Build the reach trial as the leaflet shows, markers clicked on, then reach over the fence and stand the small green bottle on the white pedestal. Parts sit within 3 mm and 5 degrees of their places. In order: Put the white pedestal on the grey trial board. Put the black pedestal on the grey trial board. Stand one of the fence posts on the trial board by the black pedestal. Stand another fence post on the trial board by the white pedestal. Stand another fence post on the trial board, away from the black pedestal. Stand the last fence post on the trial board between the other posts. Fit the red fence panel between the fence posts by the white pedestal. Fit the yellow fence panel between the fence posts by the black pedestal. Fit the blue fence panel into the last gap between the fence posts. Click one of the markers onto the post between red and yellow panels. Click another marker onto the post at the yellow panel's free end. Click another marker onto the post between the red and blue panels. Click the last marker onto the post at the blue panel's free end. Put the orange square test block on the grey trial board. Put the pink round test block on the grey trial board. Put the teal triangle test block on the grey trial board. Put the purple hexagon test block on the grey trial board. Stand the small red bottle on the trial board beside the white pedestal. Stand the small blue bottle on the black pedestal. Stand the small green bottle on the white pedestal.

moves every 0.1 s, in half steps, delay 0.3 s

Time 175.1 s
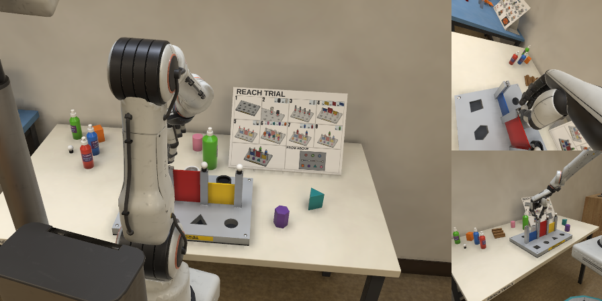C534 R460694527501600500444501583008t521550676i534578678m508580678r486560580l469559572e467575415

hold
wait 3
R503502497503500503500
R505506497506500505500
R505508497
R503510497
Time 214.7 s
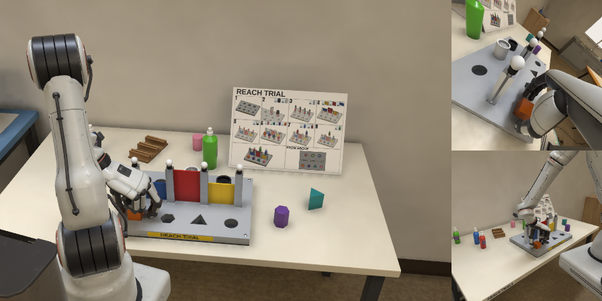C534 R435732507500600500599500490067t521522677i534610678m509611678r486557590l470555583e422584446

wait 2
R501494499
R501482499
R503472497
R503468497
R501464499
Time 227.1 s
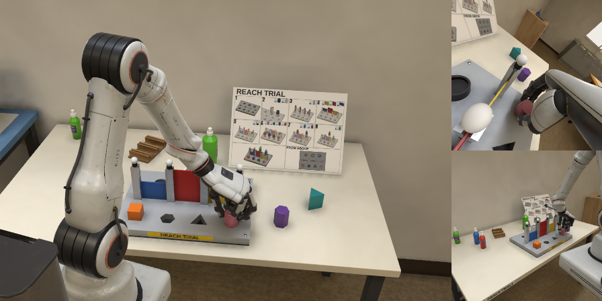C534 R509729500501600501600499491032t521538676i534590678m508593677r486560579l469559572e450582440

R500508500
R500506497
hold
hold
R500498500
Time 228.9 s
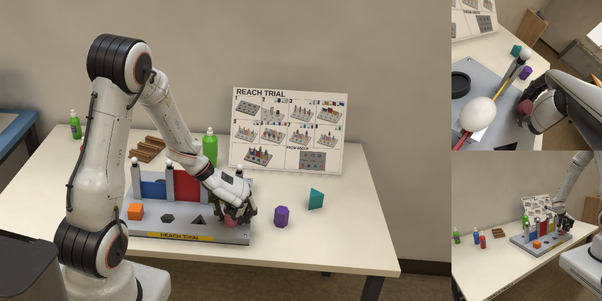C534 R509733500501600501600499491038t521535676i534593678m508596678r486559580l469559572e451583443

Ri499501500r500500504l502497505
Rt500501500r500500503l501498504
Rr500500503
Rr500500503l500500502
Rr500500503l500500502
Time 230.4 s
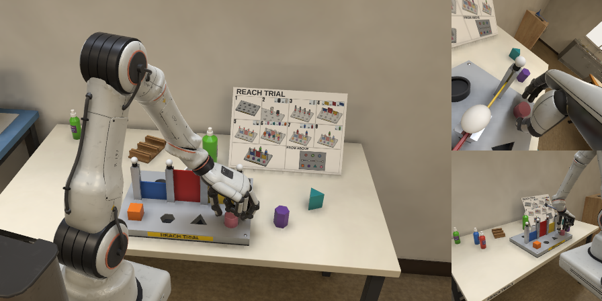C534 R509727500501600501600499491055t521528676i533605678m508605678r486557594l470555584e449581438

R543412517499504501500
R567424525499504501500
R587450532499506501500
R597478536500506500500
R601500540500504500500
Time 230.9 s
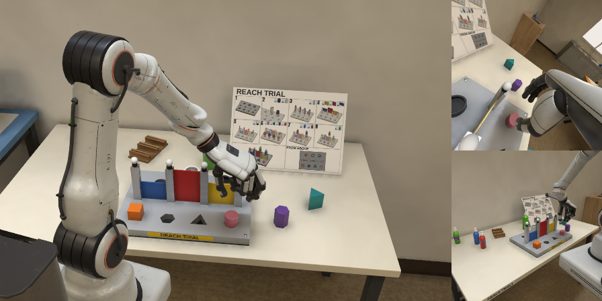C534 R514708502501600501599499489055t521528676i533604678m508605678r486557594l470555584e446577428

R601514540500504497500
R601526540500506497500
R598532537501506496500
R597534536501506496500
R597536536
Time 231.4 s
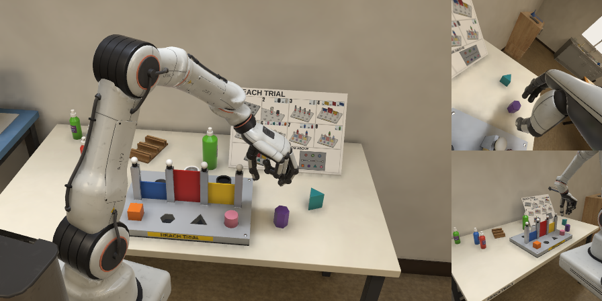C534 R540703512499600499599501484055t521528676i533604678m508605678r486557594l470555584e457583439

R596538537503504497500
R591540536503504497500
R577538528501504496500
R558536522
R538528515
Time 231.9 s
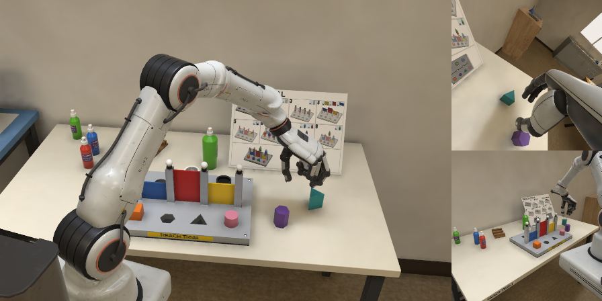C534 R566712522498600499598501479055t521528676i533604678m508605678r486557594l470555584e475599454

R520524507
R507520504
R501514501
R499506501
hold
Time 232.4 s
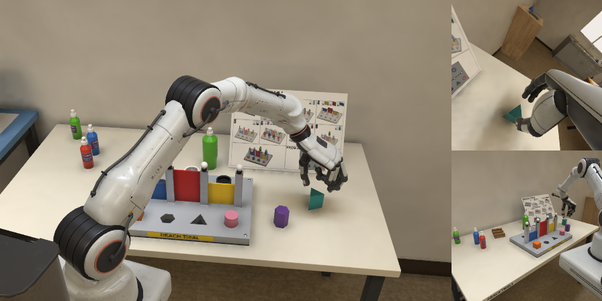C534 R581721528499600498597501477055t521528676i533604678m508605678r486557594l470555584e484613461

hold
hold
hold
hold
hold
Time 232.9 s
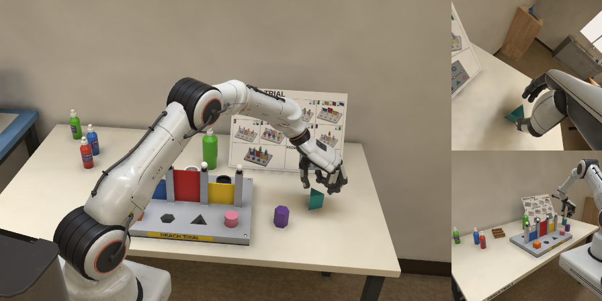C534 R581724528500600499597500477055t521528676i533604678m508605678r486557594l470555584e485614461

R497496497
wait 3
R497510497501500501500t500503500i500496500m501498500
R494520497t500505500i500494500m501496500
R497530497i500494500m500496500
R497532500t500504500i500494500m500495500
R499530499t500503500i500494500m500495500
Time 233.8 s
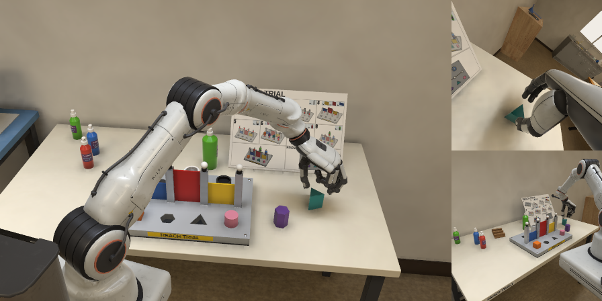C534 R580725528500600500597500477052t521530676i533602678m509603678r486557594l470555584e485615462

R499520499501500499500t500504500i500494500m500496500
R499512499t500504500i500494500m500495500
R497508497t500504500i500494500m500496500
R499504499t500504500i500494500m500495500
Rt500501500i500499499m500495500
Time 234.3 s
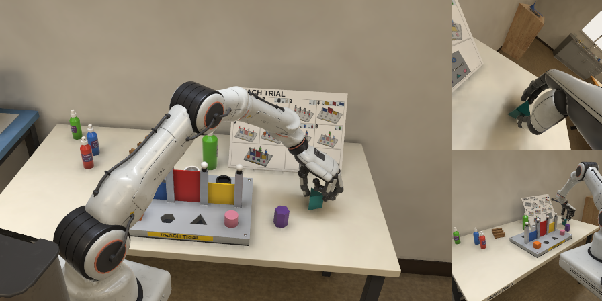C534 R580732528500600500597500477038t521535677i533593678m509596678r486557594l470555584e486617463

Rt500499500m500495500
Rm500495500
Rm500494500
Ri500501501m500494500
Rt500508499i500499500m500497499
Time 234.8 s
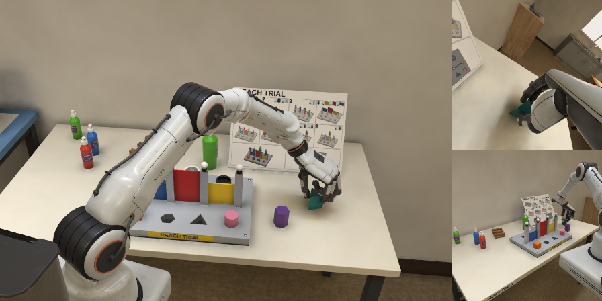C534 R580734528500600500597500477031t521537677i534588678m509590678r486557594l470555584e486618463

Rt502522495i499492498m499493496r500501496l501501497
Rt503533490i498485495m499488493r500500496l501501496
Rt502531490i497484494m499486493r500500496
R499494499t501521494i497487496m500490496r500500496l501501497
R499484499t501520494m500490496r500500496l501501497
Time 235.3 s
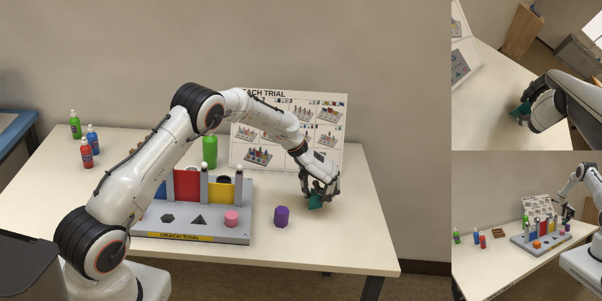C534 R580734528500600500597500477027t522540677i534589678m509586678r486557593l470556583e486618463

R496470496r499500496l500501497
R487452488r499501496l500500497
R476438476500502500500r500501496l500501497
R459434458500506500500t501522493i497487495r500501496l500501497
R443442444499508501500t501526492i497485495m500488495r500501497l500501497
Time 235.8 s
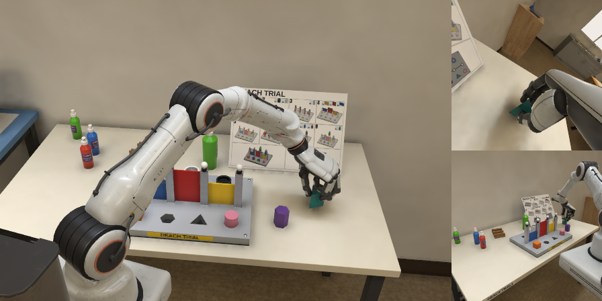C534 R580731528500600500597500477024t522542676i534588678m508585677r486557586l470558577e486616462

R430452435499510501500t501529490i497483494m500486494r499502498l500501498
R425462433499512501500t501530490r499502498
R420470434499512501500i497483494
R414474437499512501500r500502499
R409478443497512503500
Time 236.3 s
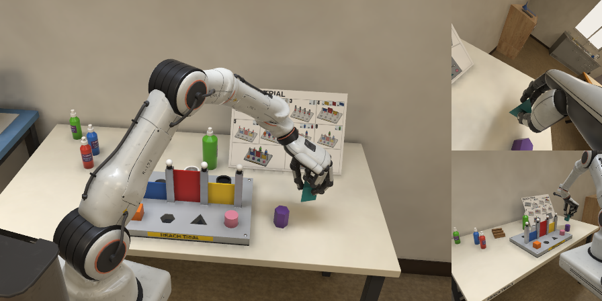C534 R568716516501600501596500472023t522542676i534588678m508585677r486559581l469559573e476599453

R406482449497514503500
R401486457497514503500
R399488466497512503500
R397490477499512504500
R394494486499512504500
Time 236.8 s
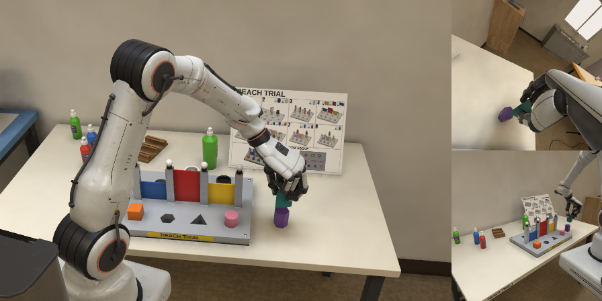C534 R545709501501600501592499461023t521543676i535588677m508585677r486561580l469560572e461585440

R394498496497512503500
R394502505497512503500
R393508512499512504500
R396516514499512504500
R402530517499510504500
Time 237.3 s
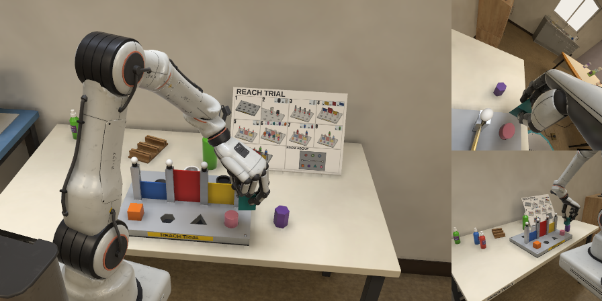C534 R517707496502600501587499451023t521543676i535588677m508585677r486561580l469560572e448579433

R409542518499508504500
R434548514499506504500
R462548509i496482494
R483542504502500504500
R494532500
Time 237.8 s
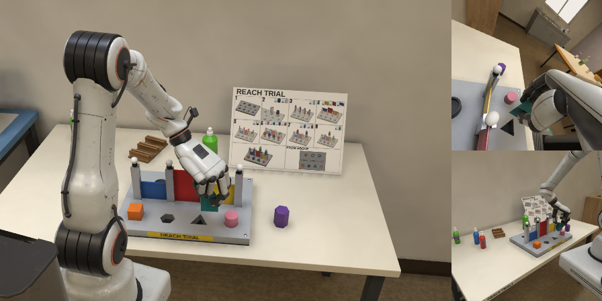C534 R491712500502600500582498442023t521543676i535588677m508585677r486561580l469560572e442580438

R499520499
R501514499
Rt501527491i496484494m501487494
Rt500520494i497487495m501491496r500500499l500500499
hold
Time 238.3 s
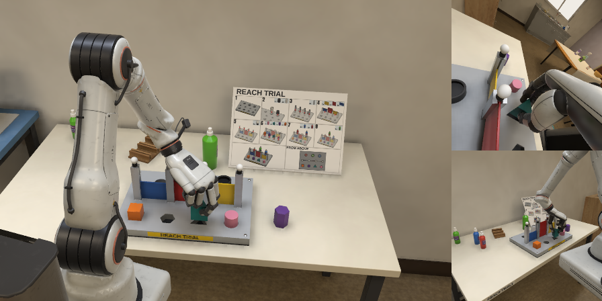C534 R485723501501600500581500441023t521542676i534587678m508585677r486561580l469560572e442583445

hold
Rl501500500
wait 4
R501500499
hold
hold
hold
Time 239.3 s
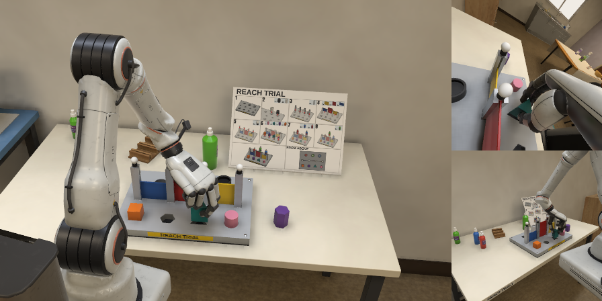C534 R485724501500600501581500441023t521542676i534588677m508586678r486561579l469560572e442584446

R500500500497502500500
R499504501494502500500
R497508503494502500500
R497510500
R499512499
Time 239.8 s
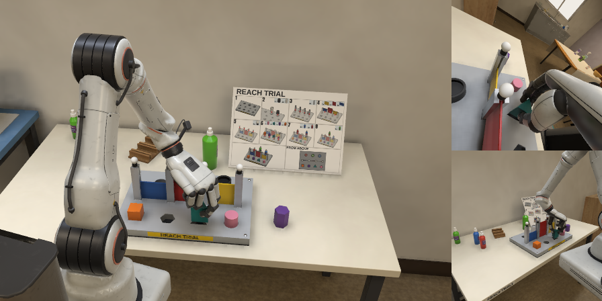C534 R485724501500600499581499441023t521542676i534588677m508586678r486561579l469560572e442584447

R499510499
R501510499
R501510499
R501510499
R501508499500500500500
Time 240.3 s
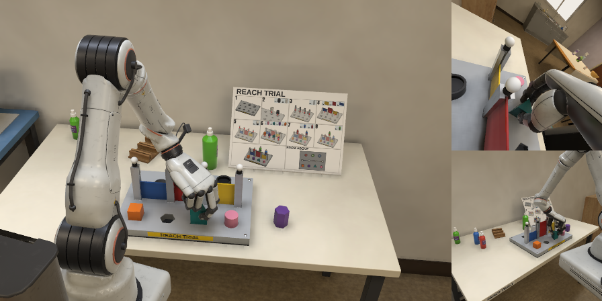C534 R485727502500600497580498440023t521542676i534587677m508586678r486561579l469560572e443586451

R501508499
R500510497
R499512499
R501510499
R501506499
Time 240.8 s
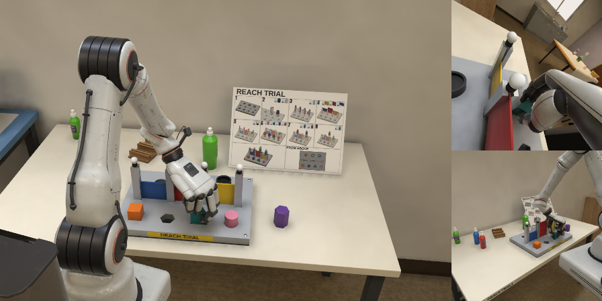C534 R485730502500600497580498440023t521542676i534587677m508586678r486561579l469560572e443587453

hold
Rt501524493i496485495m500490496
Rt502527491i496483494m500488495
R501498499t502530490i496481493m500486494
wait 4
R500500497t501517495i498490496m500492497
Rt500502500i500499500m500499500
Rt500499500i500501500m500501500
R501502499t500499500i500501500m500502500
Rt500498500i499502500m500502500
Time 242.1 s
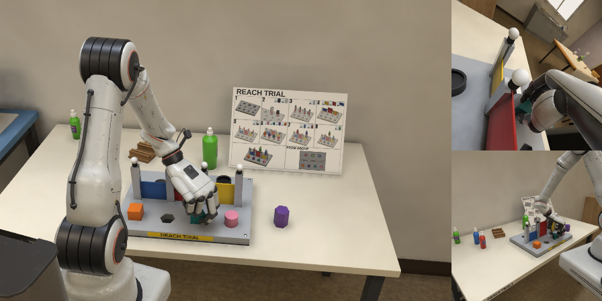C534 R485732501500600497580498440024t521541676i534588677m508586678r486561579l469560572e443588454

Rt500498500i499502500m500503500
Rt500492500i499509500m501512500r500499502l500499502
Rt501487500i500516500m501519500r500497509l501497507
R499498499t501484500i500519500m501521500r500498506l501498505
Rm500512500r500496506l501498508
Rt500495500r500499507
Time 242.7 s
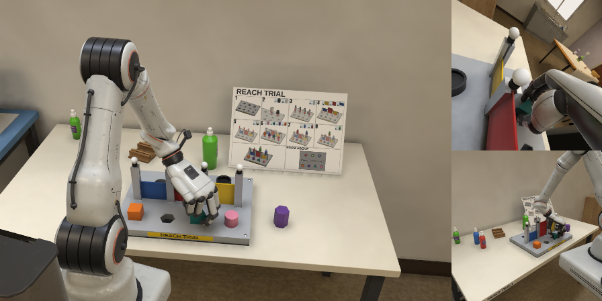C534 R485732501500600497580498440035t521536676i534593677m508592678r486561579l469559572e444589454

Rl501499506
Rr500501504
hold
Rr500500501
hold
